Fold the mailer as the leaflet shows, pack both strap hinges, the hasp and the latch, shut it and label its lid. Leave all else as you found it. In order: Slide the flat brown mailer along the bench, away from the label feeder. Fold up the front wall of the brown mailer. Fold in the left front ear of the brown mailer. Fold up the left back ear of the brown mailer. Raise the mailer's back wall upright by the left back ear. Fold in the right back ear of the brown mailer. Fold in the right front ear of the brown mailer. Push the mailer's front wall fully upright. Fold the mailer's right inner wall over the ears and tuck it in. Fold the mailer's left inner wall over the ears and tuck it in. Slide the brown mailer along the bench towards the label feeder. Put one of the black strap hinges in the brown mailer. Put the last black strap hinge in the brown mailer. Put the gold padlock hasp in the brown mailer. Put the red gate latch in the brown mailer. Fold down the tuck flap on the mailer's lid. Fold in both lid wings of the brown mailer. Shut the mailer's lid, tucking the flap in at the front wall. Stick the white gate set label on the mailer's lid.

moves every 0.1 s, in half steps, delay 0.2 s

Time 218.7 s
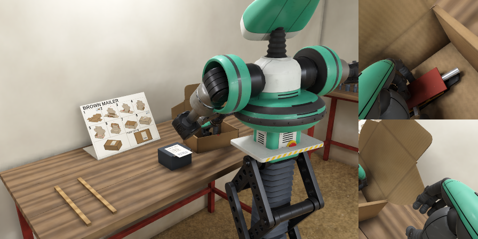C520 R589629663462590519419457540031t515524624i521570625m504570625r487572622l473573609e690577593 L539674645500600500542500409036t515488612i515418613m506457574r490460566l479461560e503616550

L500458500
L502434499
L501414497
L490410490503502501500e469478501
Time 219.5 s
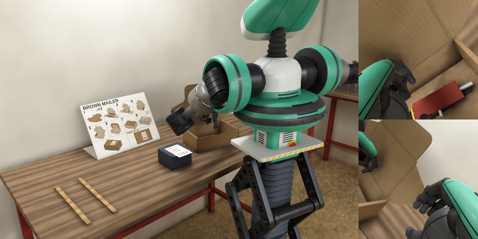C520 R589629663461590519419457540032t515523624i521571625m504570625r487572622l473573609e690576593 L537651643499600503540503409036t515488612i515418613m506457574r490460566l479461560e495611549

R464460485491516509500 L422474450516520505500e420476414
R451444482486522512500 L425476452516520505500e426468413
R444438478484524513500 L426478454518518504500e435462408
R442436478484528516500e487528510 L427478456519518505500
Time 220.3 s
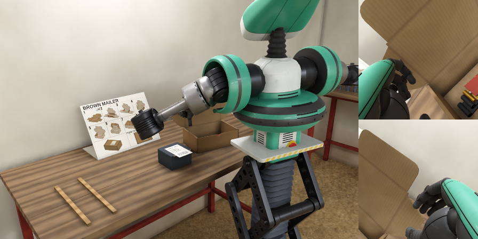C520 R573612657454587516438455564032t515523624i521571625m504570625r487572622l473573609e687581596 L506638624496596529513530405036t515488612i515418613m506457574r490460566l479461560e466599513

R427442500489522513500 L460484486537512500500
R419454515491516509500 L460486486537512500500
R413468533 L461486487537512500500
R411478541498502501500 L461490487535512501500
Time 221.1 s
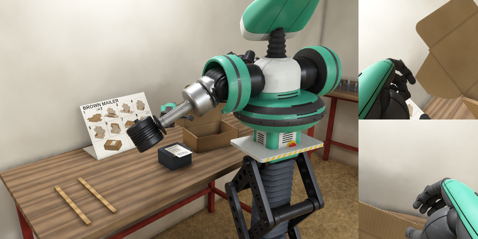C520 R541592661446582516461458582032t515523624i521571625m504570625r487572622l473573609e653597613 L488631619504572570496570429036t515488612i515418613m506457575r490460566l479461560e469599486

hold
hold
R498502501 L497500499
R499502503 L497500499
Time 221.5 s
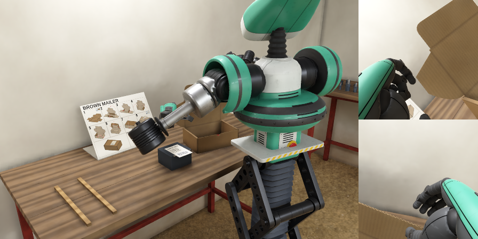C520 R541592661446582517462458582032t515523624i521571625m504570625r487572622l473573609e653597613 L489631619504571570496570429036t515488612i515418613m506457575r490460566l479461560e469599486

hold
hold
hold
hold
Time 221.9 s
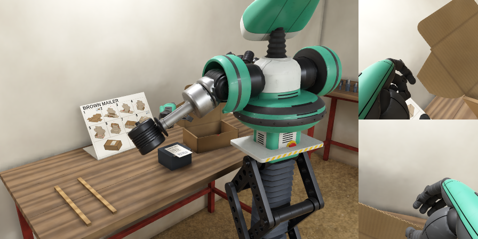C520 R541592662446582517462458582032t515523624i521571625m504570625r487572622l473573609e653597613 L488631619504571570496570429036t515488612i515418613m506457575r490460566l479461560e469600485

Lt500501500i500498500
Lt501509505i500488502m500497510r500500504l500500501
Lt501525507i502471501m499479531r499495524l500501512
Lt501538500i505460495m498439538r495461547l497483538
Lt499537489i506466492m499425523r493421537l493443541
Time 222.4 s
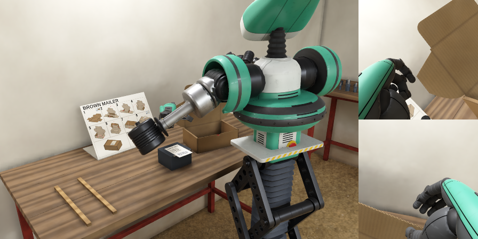C520 R541592662446582517462458582032t515523624i521571625m504570625r487572622l473573609e653597613 L488631619504571570496570429046t516494615i515410614m506456581r490460569l479462561e469600486

Lm500435501r497421513l490417511
Lm500467492r501449492l491434487
Lt500503497r504483493l498468479
Lt500501499r502492495l500490489
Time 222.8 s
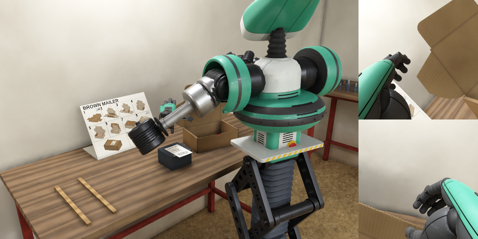C520 R541592662446582517462458582032t515523624i521571625m504570625r487572622l473573609e653597613 L488631619504571570496570429096t515535608i521371608m504376611r485382611l470393600e469600486

R500510500
R500536500
R499556498e510516485
R499562498500502500500e509518483
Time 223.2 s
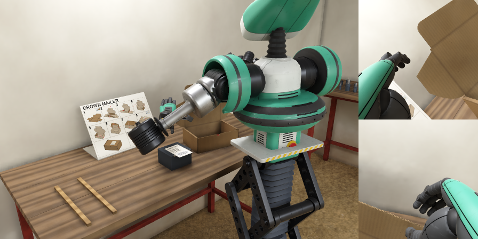C520 R541594662446582517462458582032t515523624i521571625m504570625r487572622l473573609e653598613 L488631619504571570496570429096t515536606i521370607m504370608r487370605l469375583e469600486

R499550498
R499526498
hold
hold
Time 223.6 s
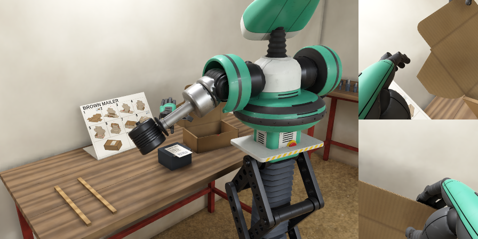C520 R541605661446582517462458583032t515523624i521571625m504570625r487572622l473573609e655601609 L488631619504571570496570429096t515536606i521370607m504370608r487369604l469375583e469600485

hold
hold
R500498500
hold
R500498500
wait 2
Rt500501500i500499500m500498500r500497500l500498500
Rt500504500i500496500m500495500r500494500l500495500
Rr500494500
Rt500504500i500496500m500495500r500494500l500495500
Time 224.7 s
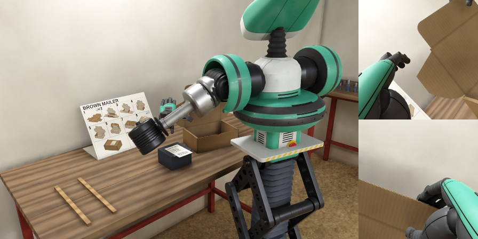C520 R541605661446582517462458583032t515523624i521571625m504570625r487571622l473573609e654602609 L488631619504571570496570429096t515536606i521370607m504370608r487369604l469375583e469600485

Rt500503500i500496500m500495500r500494500l500495500
Rt500503500i500496500m500495500r500494500l500495500
Rt500503500i500496500m500495500r500494499l500495500
Rt500503500i500496500m500495500r500494499l500495500
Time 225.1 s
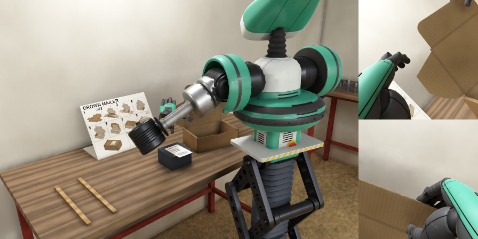C520 R541605661446582517462458583022t515528624i521566625m504564625r487563622l473566609e654602609 L488631619504571570496570429096t515536606i521370607m504370608r487369604l469375583e469600485

Rt500503500i500496500m500495500r500494500l500495500
Rt499504500i500495500m500495500r500495500l500495500
Rt499504500i500495500m500495500r500495500l500495500
Rt500504500i500495500m500495500l500495500
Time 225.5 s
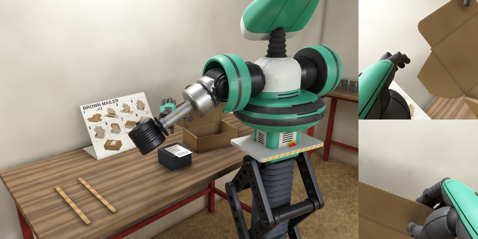C520 R541605661446582517462458583013t516531624i521561625m504557625r487556622l473560609e654602609 L488631619504571570496570429096t515536606i521370607m504370608r487369604l469375583e469600485

Rt500504500i500495500m500496500
Rt500504500i500495500
Ri500495500
Rt501509497i500495498m500497498r500496500l500496500
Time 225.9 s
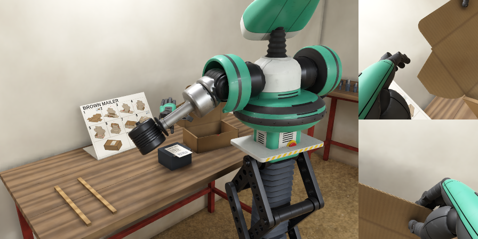C520 R541605661446582517462458583002t515536624i521555626m504552626r487551622l473554609e654602609 L488631619504571570496570429096t515536606i521370607m504370608r487369604l469375583e469600485

Rt502520492i499490495m500494497
Rt504528487i499487493m501493496
Rm501493496r501495498
Rt503526488i499486494m501491496r502494497l501498499
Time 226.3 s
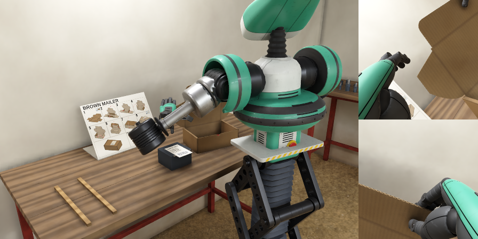C520 R541605661446582517462458583000t515538624i521553625m504550625r487549622l473551609e654602609 L488631619504571570496570429096t515536606i521370607m504370608r487369604l469375583e469600485

Re490522490
R499498498e476546477
Re465558469
Re460558465
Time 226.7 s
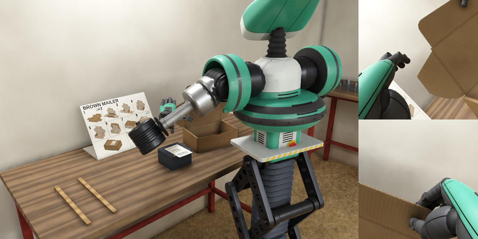C520 R541605661446582517462458582000t516539624i521552625m505550625r488548622l473550609e654603609 L488631619504571570496570429096t515536606i521370607m504370608r487369604l469375583e469600485

Re454556462
Re447554459
Re443550456
Re438546454
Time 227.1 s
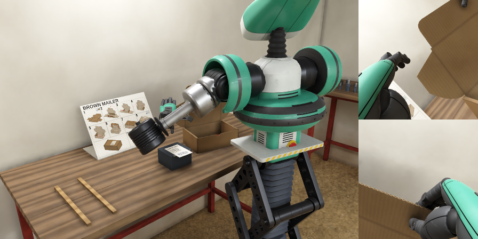C520 R541605661446582517462458582000t515539624i521552625m505550626r488548622l473550609e645615602 L488631619504571570496570429096t515536606i521370607m504370608r487369604l469375583e469600486

R499500498e434540452
Re432534451
Re429526450
R501502493506500503500e455524452 Lt500496505i500506505m500505504r500505505l502504505
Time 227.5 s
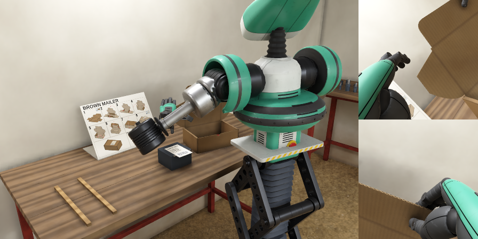C520 R541605661446582517462458582000t516539624i521552625m505550626r488548622l473550609e633625592 L488631619504571570496570429096t515536606i521370607m504370608r487369604l469375583e469600486

R505506484521500509500e506526449 Lt500490509i500512509m500511509r500510509l503509510
R508510477531502515500 Lt500489509i500513510m500512510r500512510l502511511
R510512476535502517500 Lt500490507i500512509m500512509r500512509l501511510
R507516480537500516500 Lt500493504i500512508m500512508r500513508l500510508
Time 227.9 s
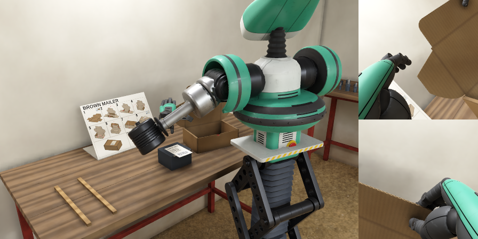C520 R541605660443579522463451579000t516539624i521553625m505550625r488548622l473550609e625630582 L488631619504571570496570429096t515532611i521376612m504375613r487374609l471379588e469600486

R504520486537500516500 Lt500495502i500513507m500513506r500513506l500510508
R501522490537500516500 Lt500496502i500515505m500513504r500513504l501510507
R501526493535500517500 Lt500495503i500514503m500512502r500511502l501509506
R500530496535500517500t501525489l502498499 Lt500493504i500510500m500511500r500511501l501508504
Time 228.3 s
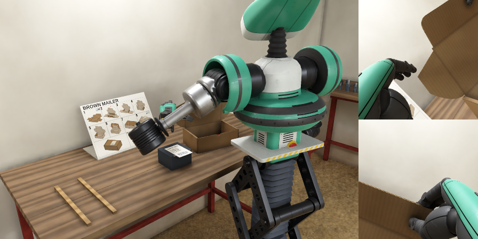C520 R543606657434563541471428563000t516539624i521553625m505550625r488548622l473550609e634635570 L488631618504571570496571429096t515521618i521391623m504391624r487390620l471393600e469600485

R498532497535500517500 Lt500493504i500510500m500512500r500512500l500508504
R497536499535500517500 Lt500489504i500510500m500512500r500511500l500506503
R497540502535500517500 Lt500488502i500512500m500512500r500511500l500507503
R496544505534500515500 Lt500489501i500510500m500512500r500512500l500511502
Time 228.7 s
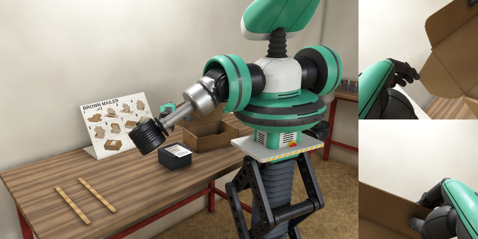C520 R544608655428541555481411541000t516540623i521553625m505550626r488549622l473551609e641635564 L488631618504571570496571429092t515514622i521408625m504406625r487406622l472404606e469600485

R494546506534500515500 Lt500489500i500511500m500512500r500512500l500511501
R495550507532500516500 Lt500490500i500510500m500511500r500512500l500511500
R495552507532500516500t501524489i499487494m500490494r501492496l501498499 Lt500489500i500506500m500505500r500505500l500510499
R495544507526500513500 Lt500490500i500504500m500504500r500504500l500504500
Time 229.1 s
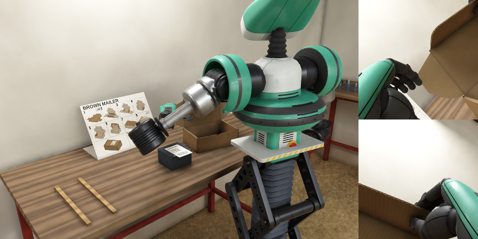C520 R543613656425516564492401515000t516540624i521552625m505551626r488550623l473551609e642635566 L488631618504571570496571429063t515500625i521422626m504422625r487421622l472417610e469600485

R497530504513498507500i499489495l501499499 Lt500490500l500504500
R499516503 Lt500489500
Lt500498500i500502500m500501500
Rt504526488i500491496m502490495r502490495l500501500 Lt501492499i500505499m500502499
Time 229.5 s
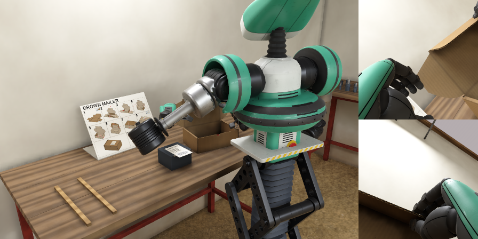C520 R543620657424496565501400495000t514538624i520551624m503551626r487551623l473551609e637634570 L488631618504571570496571429043t515487625i521429626m504429625r487428622l472425609e469600485

Lt500496500i501500500m499500500
Lt500493499i500501500m500501500
L502500503t500499500i500497500m500499500
hold
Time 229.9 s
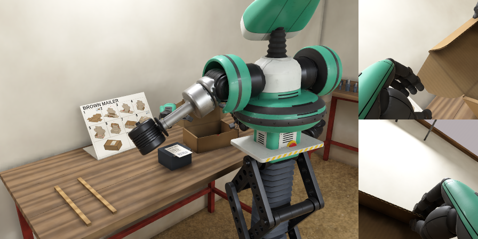C520 R543620657424496565501400495000t514538624i520551624m503551626r486551623l473552609e637634570 L488631618504571570496571429032t515478624i521432625m504430625r487428622l472427609e469600485

Lt500501500m500499500
hold
Rr503489494
Rt503521491i500493497m501492496r503491496
R502506499493498499500t501508497i500497499m500497498r501497499
R503502498489498497500t500499500i500501500m500501500r499500500
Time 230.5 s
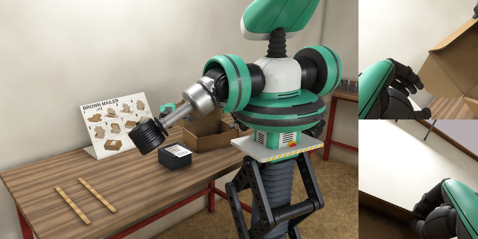C520 R543620657424496565501400495000t514538624i520551624m503551626r486551623l473552609e637634570 L488631619504571570496571429033t515477624i521429625m504429625r487428622l472427609e469600486

R505500497489500497500t500499500i500501500m500501500r499501500l500502500
R506496499489500497500t500499500i500502500m500501500r500502500l500503500
R508496498489500497500t500498500i500502500m500502500l500503500
R514494497490502494500t500495500i500505500m500505499r501505500l500506500
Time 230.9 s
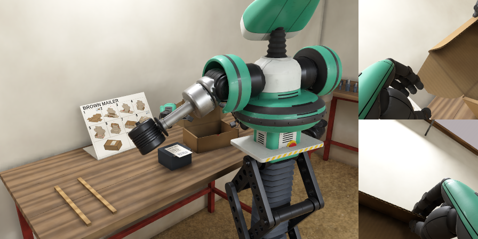C520 R543619656424501565500400500002t514537624i520553625m503554626r485554623l473553609e638635569 L488631619504571570496571429033t515477624i521429625m504429625r487428622l472427609e469600486

R522494495488506491500t501490500i500512500m500513499r500516499l499512500
R529496491486512487500t501487500i501518499m501513497r501517498l498515501 L499500503502498499500
R539494488484516484500t501491500i501517499m501516498r502511498l499512500 L489504504510492501500
R548494487483520482500i501512499m501507500l500507500 L473512506519484501500
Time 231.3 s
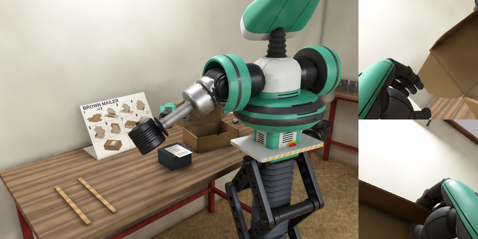C520 R547618656427510568494401509019t514529624i520564625m503564626r486565623l473563609e642635564 L488631619504571570496571429033t515477624i521429625m504429625r487428622l472427609e469600486

R557496491482518480500i501501500 L467518511519480501500
R565502498482514480500i500495501m500497501r500499500 L467522519517480502500
R576512513479506479500i500494501m500496500l500501500 L472522536514484501500
R583524525478498480500i500494500 L478522551509490500500
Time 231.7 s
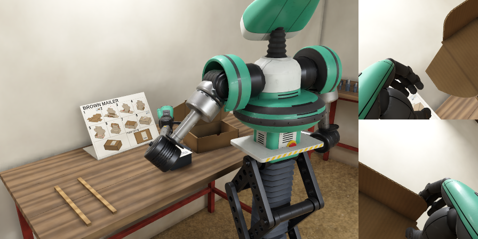C520 R558618654439529574482404523038t515523624i521576624m504574625r488572621l472572609e646636551 L483633622495562578503579438033t515477624i521429625m504429625r487428622l472427609e482614484

R584534536479494482500i500496500 L483518564
R577542544481492486500i500499500 L486516565
R564546549484492488500 L490510544
R551548554490494490500
